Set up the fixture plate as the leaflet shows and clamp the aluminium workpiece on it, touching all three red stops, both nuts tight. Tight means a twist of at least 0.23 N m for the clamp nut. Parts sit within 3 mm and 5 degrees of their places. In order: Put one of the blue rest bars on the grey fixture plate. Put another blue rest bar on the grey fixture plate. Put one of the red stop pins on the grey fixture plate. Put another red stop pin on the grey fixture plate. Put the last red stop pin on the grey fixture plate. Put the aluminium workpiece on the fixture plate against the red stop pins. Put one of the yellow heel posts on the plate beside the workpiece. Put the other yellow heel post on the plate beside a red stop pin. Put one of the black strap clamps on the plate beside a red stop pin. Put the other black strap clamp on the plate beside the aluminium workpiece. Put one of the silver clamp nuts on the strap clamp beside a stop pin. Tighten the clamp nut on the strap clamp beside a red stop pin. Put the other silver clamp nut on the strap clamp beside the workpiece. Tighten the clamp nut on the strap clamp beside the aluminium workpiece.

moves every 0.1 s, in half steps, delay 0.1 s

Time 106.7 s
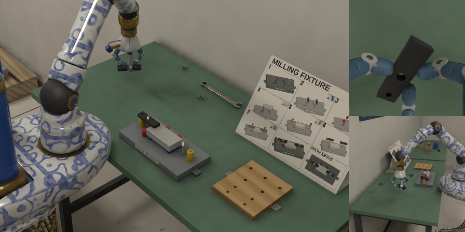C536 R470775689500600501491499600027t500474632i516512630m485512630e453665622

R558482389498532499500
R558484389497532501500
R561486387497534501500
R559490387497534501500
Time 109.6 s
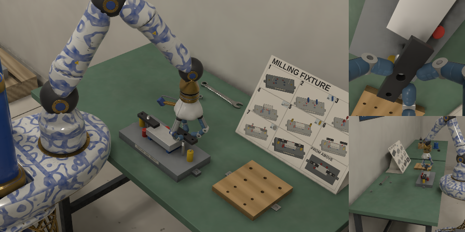C536 R519774588500600499573500568027t500474633i516512630m485512631e462654583

R496506494
R497508497
R498508499
R498508499
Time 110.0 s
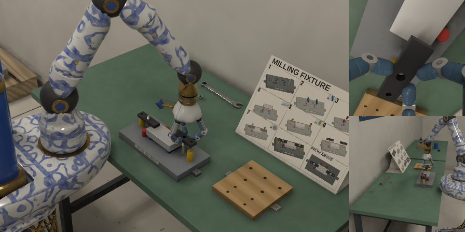C536 R519776588500600499573500568027t500474633i516512630m485512631e463654583

R500510500
R500510500
R500508500
R500508500501498498500
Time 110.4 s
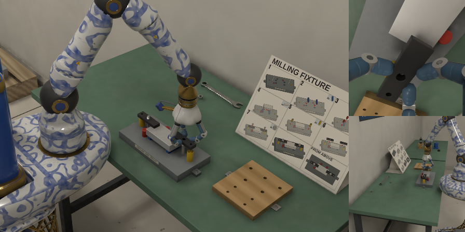C536 R519779588500600499573500568027t500474633i516512630m485512630e465655583

R500510500
R500510500500500500500
R500508500
R500508500
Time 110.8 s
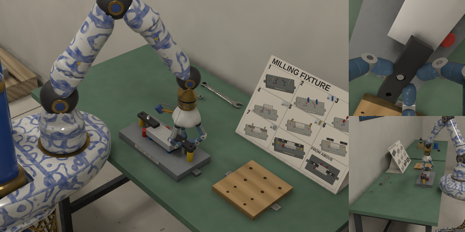C536 R519781588501600499573500568027t500474633i516512630m485512630e466656583

R500508500
R500508500
R500506500
hold
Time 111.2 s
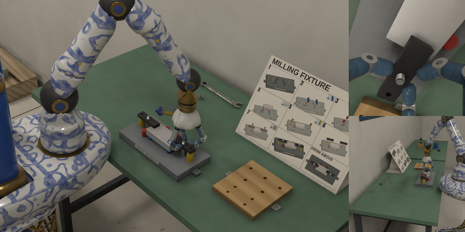C536 R519782588501600499573500568027t500474632i515512630m485512630e467656584

hold
Rt500504498i499498499m501497499
R500498500t500500501i500500501m501500500
Rt500499500i501500500m499500500
Rt500498500i502501500m498501500
Rt500498500i502501500m497501500
Rt500497500i503501500m497501500
Rt500495500i507502501m493502501
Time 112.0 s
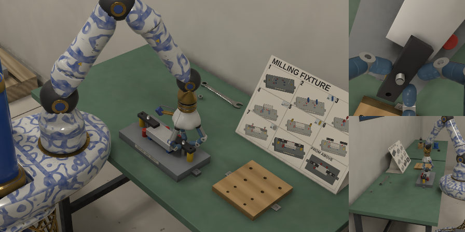C536 R519782588501600499573500568032t500472633i517513631m483514630e467656584

R500496500t500498499
R502474507500496500500t500501500i506501502m494501502
R505452523500488500500t500502500
R509452560500468500500
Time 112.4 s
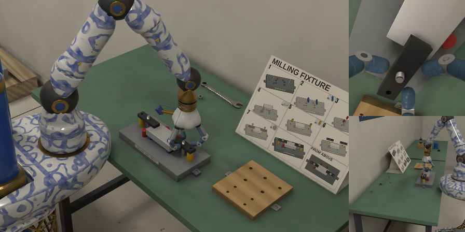C536 R519778589501600499571500570041t500470633i524515632m476515632e464654584

R516470596500448500500
R523486615499434502500m499500500
R525494622499424502500
R523498621502420501500
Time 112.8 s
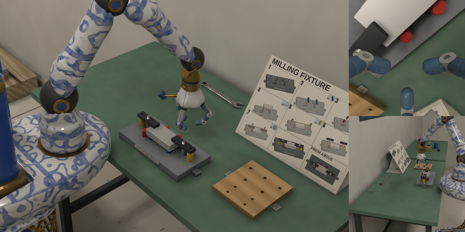C536 R524772613500600499530501595042t500470633i525515633m475515633e466657590

R521502621502416501500
R523506621502414501500
R522508623502412501500
R522510619503414499500
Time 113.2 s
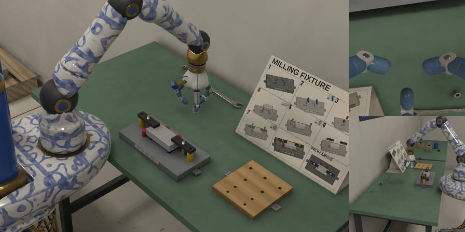C536 R528773636499600499475501597043t500470633i525515633m475515633e475666599

R523514620503414499500
R524522618503418499500
R523530615503424499500
R520542606503432499500
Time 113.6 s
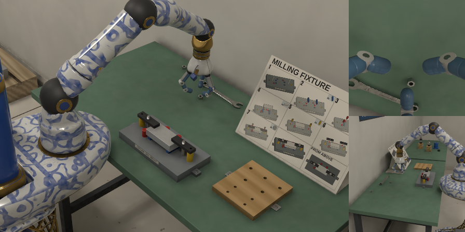C536 R534778665499600499418500557043t500470633i525515633m475515633e484682611

R516552590503444499500
R512554559503464499500
R506550532503480497500
R504530512
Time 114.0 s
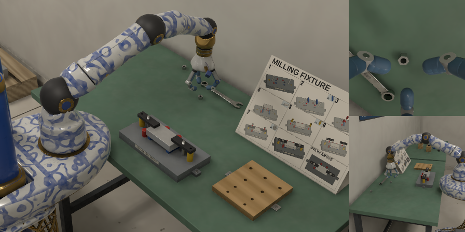C536 R536787679499600499405499531043t500470633i525515633m475515633e488698620

hold
R501502498
hold
R501502498500502500500t500504500i498498500m502498500
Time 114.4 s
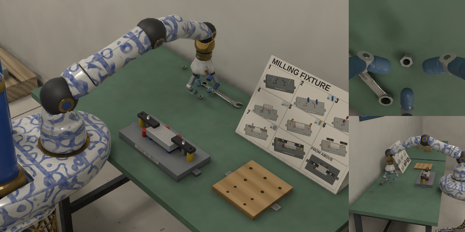C536 R536790680500600500404500529043t500470633i525515633m475515633e488698620

R501508498500514500500t500509500i493495500m507496500
R502518501500526500500t500512500i490494500m510494500
R500528500500528500500t500511500i489494500m510494500
R500532500500522500500t500498499i499500499m501499499
